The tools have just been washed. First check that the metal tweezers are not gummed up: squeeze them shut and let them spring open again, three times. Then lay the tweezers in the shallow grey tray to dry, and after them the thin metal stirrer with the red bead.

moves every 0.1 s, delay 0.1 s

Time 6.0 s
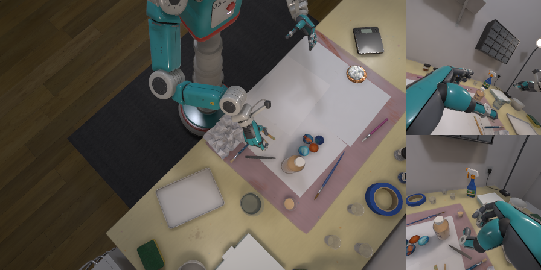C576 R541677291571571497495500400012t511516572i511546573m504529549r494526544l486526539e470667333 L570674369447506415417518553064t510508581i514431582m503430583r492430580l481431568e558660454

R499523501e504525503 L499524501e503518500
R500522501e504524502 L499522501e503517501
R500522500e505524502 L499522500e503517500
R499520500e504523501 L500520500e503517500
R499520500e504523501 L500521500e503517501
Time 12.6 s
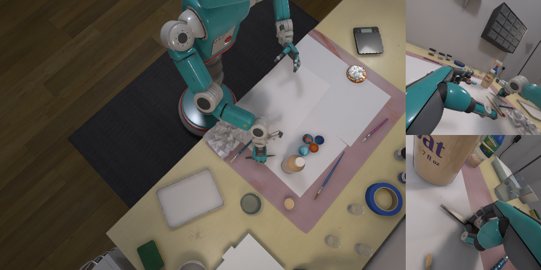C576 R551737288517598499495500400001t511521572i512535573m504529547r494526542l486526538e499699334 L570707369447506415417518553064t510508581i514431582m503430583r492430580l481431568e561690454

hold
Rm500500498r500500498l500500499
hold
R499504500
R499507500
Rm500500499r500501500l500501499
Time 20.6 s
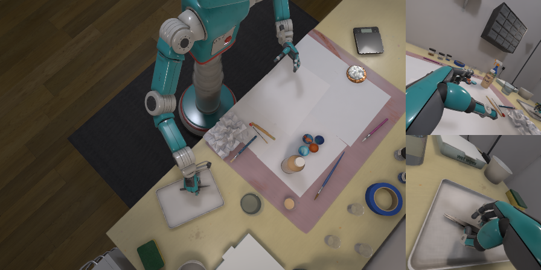C576 R491732262534594495489499401009t511518572i511544573m505529549r494526543l486526539e459698330 L570707369447506415417518553064t510508581i514431582m503430583r492430580l481431568e561690454

R518491519497508484500t500503499i500496498l500500499
R521491522496509485500t500502500i500498500l499500500
R525491526496511486500t500503499i500497499e505517521
R529491529496512487500t500499501i500501501
R533492532496513489500t500502499i500497499l501500500
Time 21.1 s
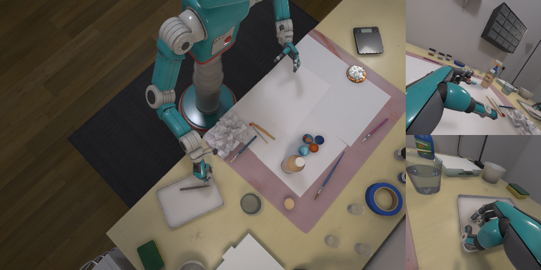C576 R504726274558579481470498404005t511520571i511541573m505529549r494526543l485526539e459708343 L570707369447506415417518553064t510508581i514431582m503430583r492430580l481431568e561690454

R535493534496513491500t500499501i500501501l501500500
R536494535497514495500
R536494536499514498500e533509517
R537496536501514501500e529502504
R536498535503514504500e531498496
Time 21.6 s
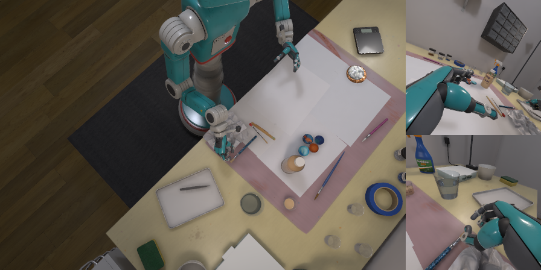C576 R522722290560571463450498414006t511520572i512542573m505529549r494526543l486526539e474715354 L570707369447506415417518553064t510508581i514431582m503430583r492430580l481431568e561690454

R534500533506514507500e536495493
R531502531508513509500e541492497
R527504527509512510500e541490500
R523505523511510510500e537487497
R519507518512508510500e531485493
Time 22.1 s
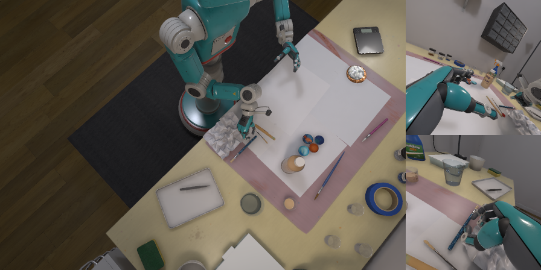C576 R541722308538583460428499430006t511520572i512542573m505529549r494526543l486526539e496711352 L570707369447506415417518553064t510508581i514431582m503430583r492430580l481431568e561690454

R515510514512507510500e526484493
R510513510510505508500e519487494
R506514507508502506500e511491495
R502510504504501503500
hold
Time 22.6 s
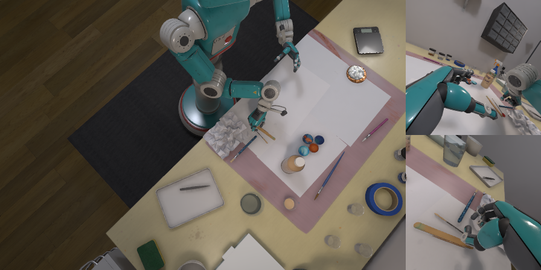C576 R547728314521594473422500437006t511520572i512542573m505529549r494526543l486526539e505706350 L570707369447506415417518553064t510508581i514431582m503430583r492430580l481431568e561690454

hold
hold
R500511499500498500500e498500496
R500520498500497500500e496501494
R499521498e496500494
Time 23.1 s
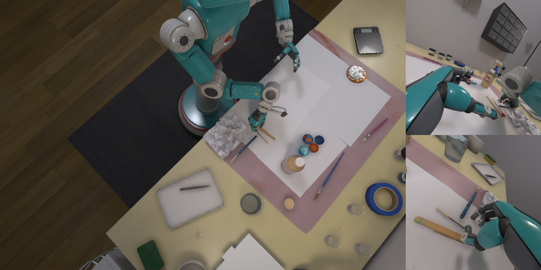C576 R547732314521594474424499436006t511520572i512542573m505529549r494526543l486526539e504706349 L570707369447506415417518553064t510508581i514431582m503430583r492430580l481431568e561690454

R499518499500499499500e497499494
R500514499e498498495
R500510500500499500500e500499496
R499506500
hold
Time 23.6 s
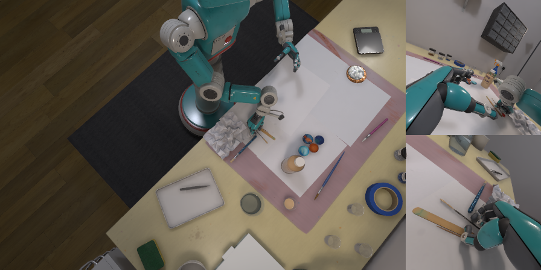C576 R547738313522594474425500434004t512521571i512542573m505529549r494526543l486526539e503706347 L570707369447506415417518553064t510508581i514431582m503430583r492430580l481431568e561690454

hold
hold
Rt499503501i500495500
hold
Rt499503501
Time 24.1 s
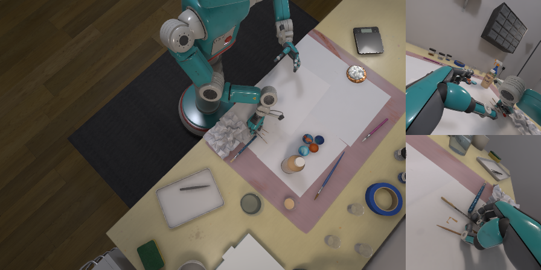C576 R547738313522594474425500434001t512523571i512539573m505529549r494526543l486526539e502706347 L570707369447506415417518553064t510508581i514431582m503430583r492430580l481431568e561690454

Rt499502501i500495500
Rt499502501i500495500
Ri501495500
Rt499498500i500498499
Rt500501499i501496498
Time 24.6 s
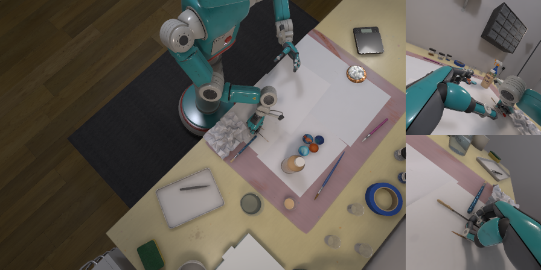C576 R547738313522594474424500434000t512526572i512535574m505529549r494526543l486526539e502706347 L570707369447506415417518553064t510508581i514431582m503430583r492430580l481431568e561690454

Rt500504498i501494496m500500498r500500498l500500498
hold
hold
Rm500500498r500500498l500500498
hold
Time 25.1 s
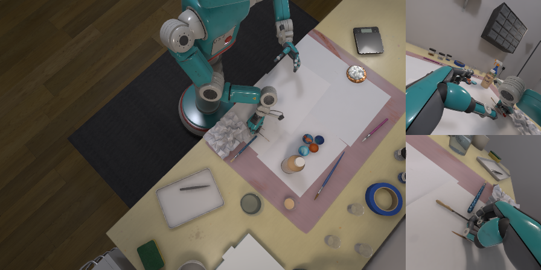C576 R547738313522594474425500434000t512526571i512534572m505529547r494526541l486526537e502706347 L570707369447506415417518553064t510508581i514431582m503430583r492430580l481431568e561690454

Rm500500498r500500498
hold
R499501501m500500498l500501499
R499497501
R499493500t500503499i501496498r499501499
R499492500t500501500i500497499e500496493
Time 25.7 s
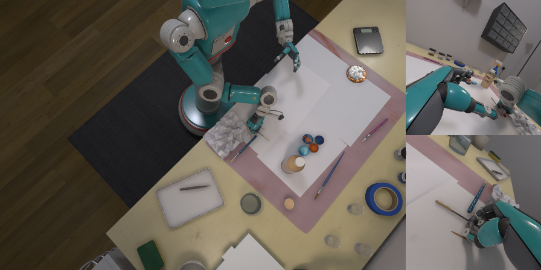C576 R547737313522594474425500434000t512526571i512534572m505529544r494526539l486527535e502706347 L570707369447506415417518553064t510508581i514431582m503430583r492430580l481431568e561690454

R500491500e500495491
R500489500m500500501r500501501e500494490
R499487500t500502499l500500501e500494490
R499491500e500495493
hold
